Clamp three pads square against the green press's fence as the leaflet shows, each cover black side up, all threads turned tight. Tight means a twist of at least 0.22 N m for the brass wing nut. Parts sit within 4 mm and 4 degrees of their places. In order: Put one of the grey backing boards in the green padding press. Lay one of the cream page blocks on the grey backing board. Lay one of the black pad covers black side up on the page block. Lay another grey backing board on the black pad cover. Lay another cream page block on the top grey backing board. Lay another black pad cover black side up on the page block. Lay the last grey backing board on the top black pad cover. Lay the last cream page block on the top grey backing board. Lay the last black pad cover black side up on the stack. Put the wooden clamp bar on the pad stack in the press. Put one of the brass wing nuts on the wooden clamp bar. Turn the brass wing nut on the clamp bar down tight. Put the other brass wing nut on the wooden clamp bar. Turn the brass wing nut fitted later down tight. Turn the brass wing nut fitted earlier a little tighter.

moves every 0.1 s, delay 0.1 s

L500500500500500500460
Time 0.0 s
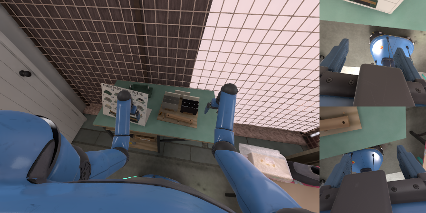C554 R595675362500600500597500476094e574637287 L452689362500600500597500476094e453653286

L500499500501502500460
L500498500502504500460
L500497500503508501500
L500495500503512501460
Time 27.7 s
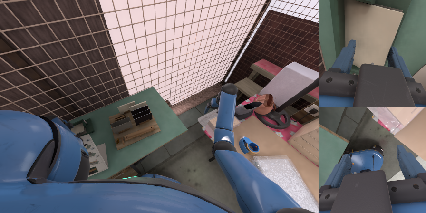C554 R595675362500600500597500476094e574637287 L336715346491599515551517416067e403634294

L501509499
L501509499499500500500
L502504497
L503501495
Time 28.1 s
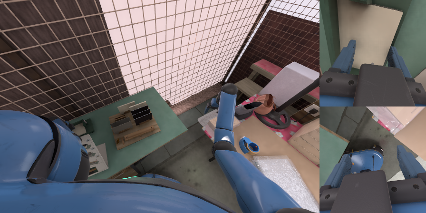C554 R595675362500600500597500476094e574637287 L336719346492599513551515415067e402632295

hold
L501499499
hold
hold
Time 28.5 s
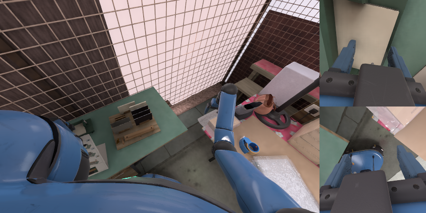C554 R595675362500600500597500476094e573637287 L337719345492599513551515415067e403634294

L499494500
L499486500
L500474500
L501464500
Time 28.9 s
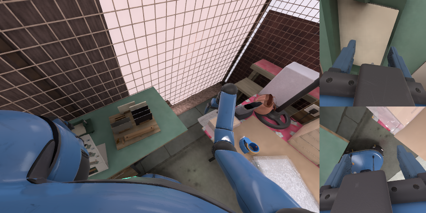C554 R595675362500600500597500476094e574637287 L337715345492599513551515415067e404635293

L502460500
L506462502500500499467
L518472507
L532484512499501499500
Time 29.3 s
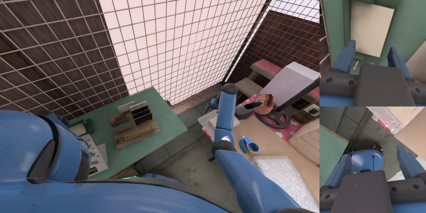C554 R595675362500600500597500476094e574637287 L339698346492599513551516415067e408638291

L543493516498501499500
L548497519498501499500
L550499520498501499500
L550499520498501498500
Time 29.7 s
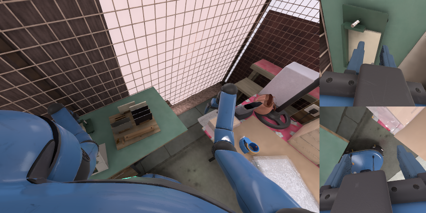C554 R595675362500600500597500476094e574637287 L355695352493599511550513414034e418644291

L550499519499502498500
L550500519499502499500
L550500519498501499500
L550499519498501498500
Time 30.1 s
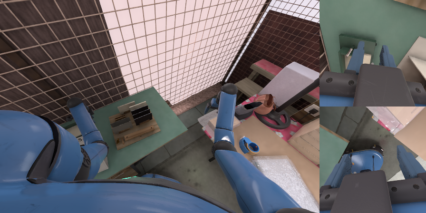C554 R595675362500600500597500476094e574637287 L381695362494599509548510413034e429647292

L550499520
L550499519499501499500
L550499519498501498500
L550499519498501498500
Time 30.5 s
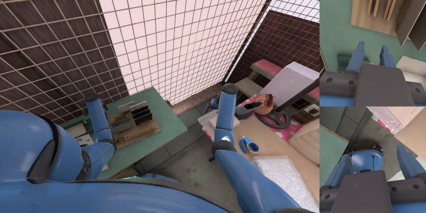C554 R595675362500600500597500476094e573637287 L403695370496600506547507412034e436649294

L550499519499501499500
L550499519499502499500
L550498519
L550498520499501498500
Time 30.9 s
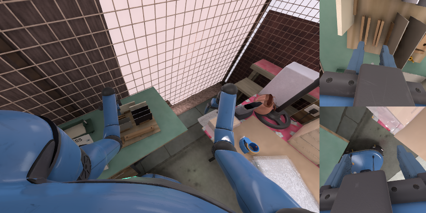C554 R595675362500600500597500476094e574637287 L426694379497600504545505411034e443647299

L549499520498501498500
L549499519498501499500
L548499518499501499500
L544498517499501498500
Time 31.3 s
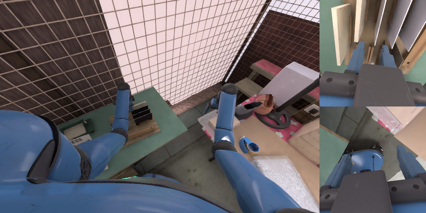C554 R595675362500600500597500476094e574637287 L445694387499600502544502410034e450644306

L532498512
L520499507
L509500503
L503499501
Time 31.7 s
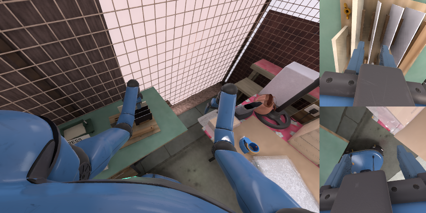C554 R595675362500600500597500476094e573637287 L460694392500600500544500410034e456640312

hold
hold
L500507500499501500500
L500515500
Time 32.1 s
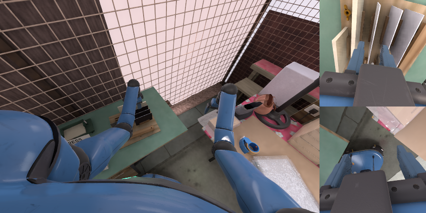C554 R595675362500600500597500476094e574637287 L461694392500600500544500410034e456640312

L500520500
L500522500
L499518500
L500511500
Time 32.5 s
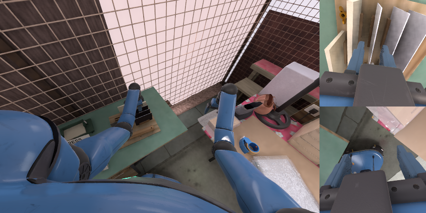C554 R595675362500600500597500476094e574637287 L461703392500600499543499410034e456639313

L500505499
hold
hold
L500500500500500500466
hold
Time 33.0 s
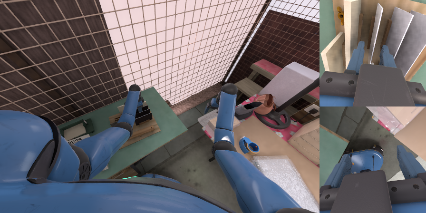C554 R595675362500600500597500476094e573637287 L461705392500600500543500410034e456639313

hold
hold
hold
hold
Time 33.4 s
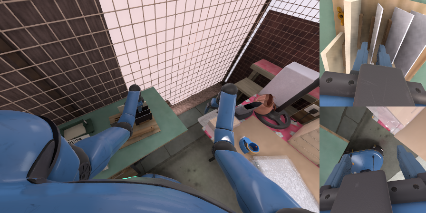C554 R595675362500600500597500476094e574637287 L461705392500600500543499410015e456639313

hold
hold
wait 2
L500493500
L500486500
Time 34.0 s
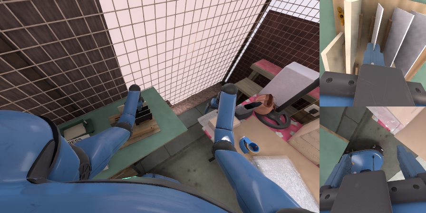C554 R595675362500600500597500476094e574637287 L461705393500600500543500410001e456639313

L500475500
L500466499
L500460500
L500458500
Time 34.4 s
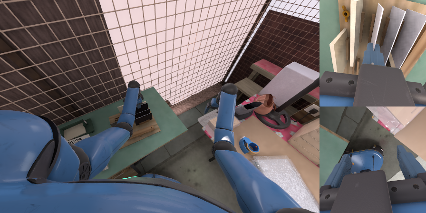C554 R595675362500600500597500476094e574637287 L461695393500600500543500410001e456639313

L500458500
L497460499500498500500
L485471496502489500500
L470485492504478500500
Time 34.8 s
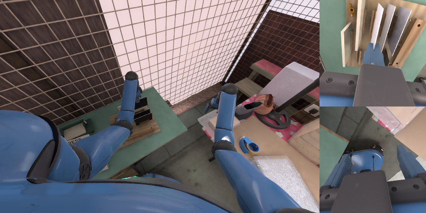C554 R595675362500600500597500476094e573637287 L460677392500600500544500410001e456638315

L458495488504470499500
L451500486503466498500
L449503486502464499500
L450503486501464499500
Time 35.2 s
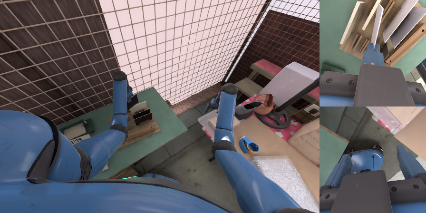C554 R595675362500600500597500476094e573637287 L443673388500600506577504437001e449642309

L451502485501465499500
L451502485502465499500
L450502485502464500500
L449502485502464500500
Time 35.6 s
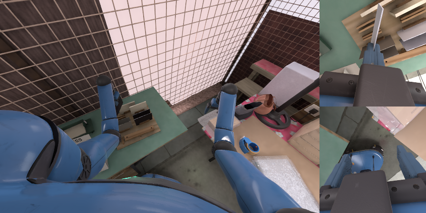C554 R595675362500600500597500476094e574637287 L424674382499600508598503480001e441644304

L450502485503464499500
L450503485504465498500
L450502486504465498500
L450501486504464497500
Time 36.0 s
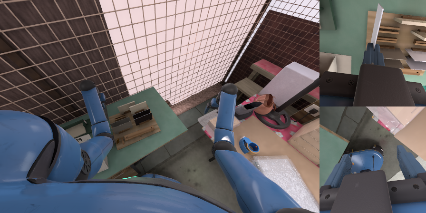C554 R595675362500600500597500476094e574637287 L398675375495599511591500542001e433645301

L450502485505465497500
L450502485506465497500
L450502486506465496500
L450502486505465495500
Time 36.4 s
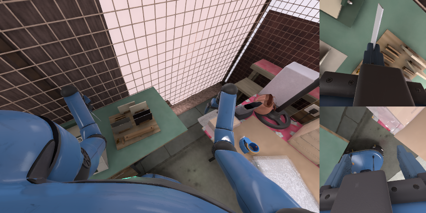C554 R595675362500600500597500476094e574637287 L376676368493599515555491583001e425643298

L450502485505464495500
L450501486506464496500
L450501485506465496500
L451502485505466496500
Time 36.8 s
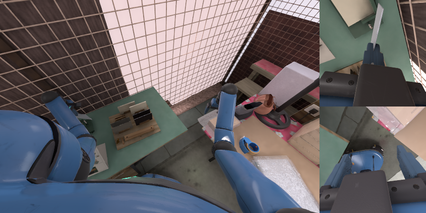C554 R595675362500600500597500476094e574637287 L353678362491598519503481598001e414639297

L455505487505469497500
L462508489504473498500
L476516493503483498500
L490522497502493499500
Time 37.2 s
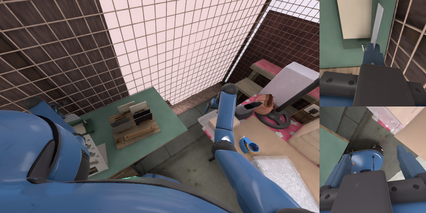C554 R595675362500600500597500476094e574637287 L333680356487597521456475586001e404633296

L498519499
L501513500500500501500
L501506500
hold
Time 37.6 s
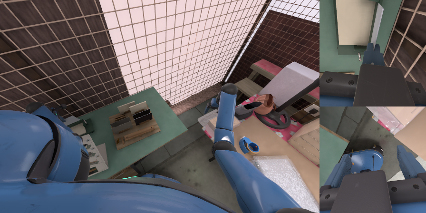C554 R595675362500600500597500476094e574637287 L331688355487597522450474583001e403633295

hold
L500504500
L499509501
L499512501
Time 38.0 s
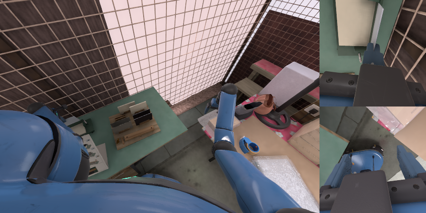C554 R595675362500600500597500476094e574637287 L331689356487597522450474583001e403633295

L499515501
L499516502
L499514502
L500510500
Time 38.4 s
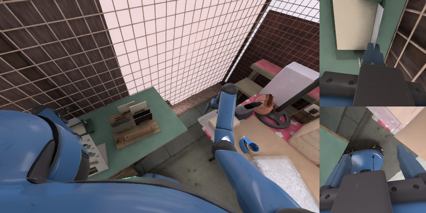C554 R595675362500600500597500476094e574637287 L330696356487597522450474583001e402632296

L500506500500500500540
L500502500500500500540
L500500500500500500540
L500500500500500500540
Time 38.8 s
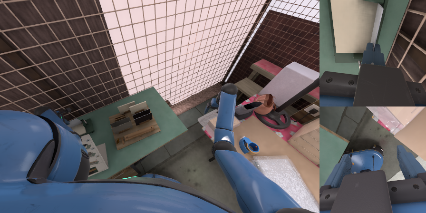C554 R595675362500600500597500476094e574637287 L330699357487597522450474583010e402631297

L500500500500500500540
L500499500500500500528
hold
hold
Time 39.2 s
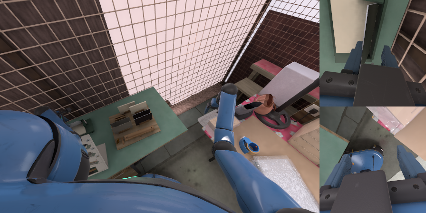C554 R595675362500600500597500476094e574637287 L330699357487597522450474583041e401631297

hold
hold
L500500499
L502503496
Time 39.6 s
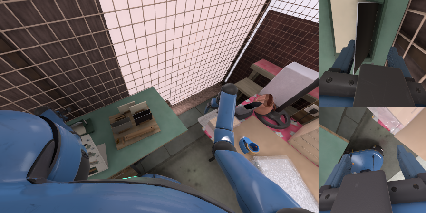C554 R595675362500600500597500476094e574637287 L330699357487597522450474583067e401631297

L504506493499500499500
L506510490498500499500
L507512488498500499500
L507514488498500498500
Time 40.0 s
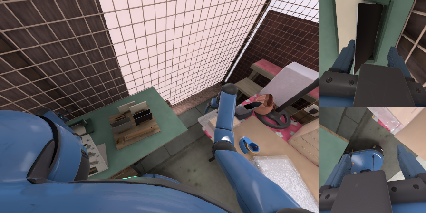C554 R595675362500600500597500476094e574637287 L331702354488597520450476583067e403633295

L506514489497500499500
L506514491497500499500
L505513493498500499500
L503513494498500499500
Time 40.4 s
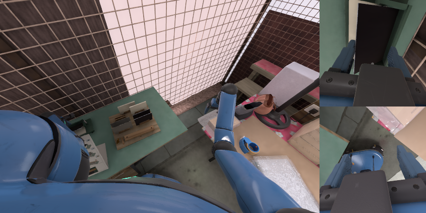C554 R595675362500600500597500476094e574637287 L334708349490598517450480584067e404635294

L503513495498500499500
L502510497499500499500
L501509498499500499500
L501509498
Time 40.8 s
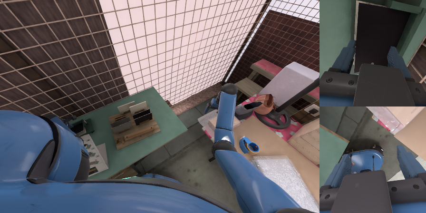C554 R595675362500600500597500476094e574637287 L336714347491599514449483585067e404634294

L501509498
L502505497
L502500496
L502499496
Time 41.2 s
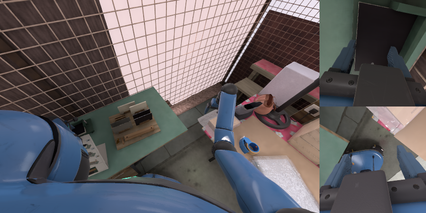C554 R595675362500600500597500476094e574637287 L336717346492599514449484585067e403633294

L501500498
hold
hold
L500494501
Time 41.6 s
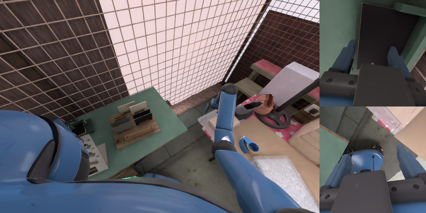C554 R595675362500600500597500476094e573637287 L337717345491599514449484585067e404634294

L500487500
L500477500
L501468500
L503463500
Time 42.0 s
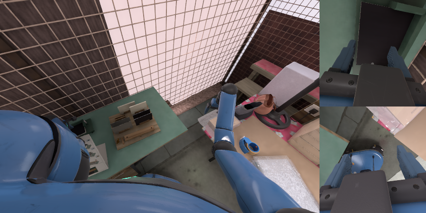C554 R595675362500600500597500476094e574637287 L337712345491599514449484585067e406636292

L506464501499500499467
L518474504498501499500
L532485507498501499500
L542494509498501498500
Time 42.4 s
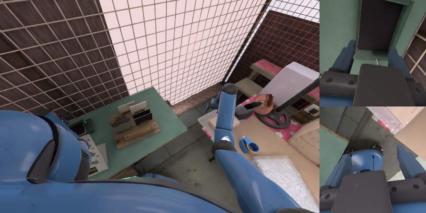C554 R595675362500600500597500476094e574637288 L341697346492599513450485585067e410639291

L548498510498502498500
L551499511498502498500
L550499511497501498500
L550500510497501498500
